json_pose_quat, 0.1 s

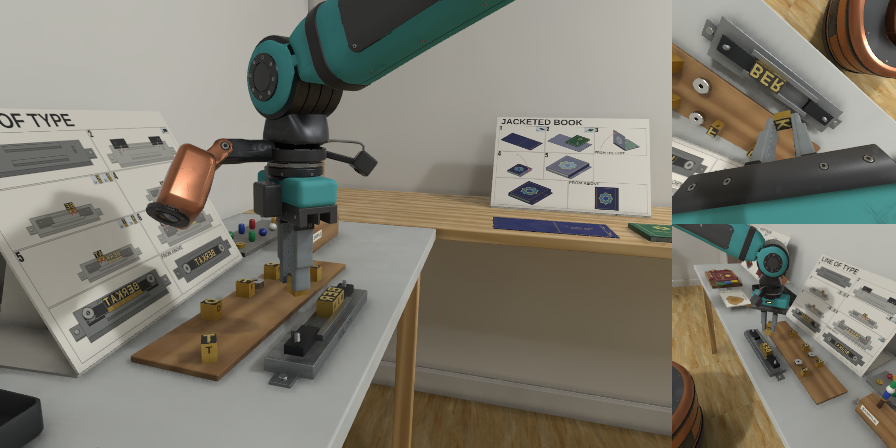R 585 -208 76, 1 0 -100, -82 57 -1, 21. Camera 330 274 262, 38 -90 -22, -92 -39 1
{"arm": {"position": [0.585, -0.208, 0.076], "rotation": [0.005, -0.461, 0.887, -0.003], "gripper": 0.021}}

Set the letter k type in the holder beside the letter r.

{"arm": {"position": [0.564, -0.219, 0.072], "rotation": [0.001, -0.674, 0.739, -0.001], "gripper": 0.000}}
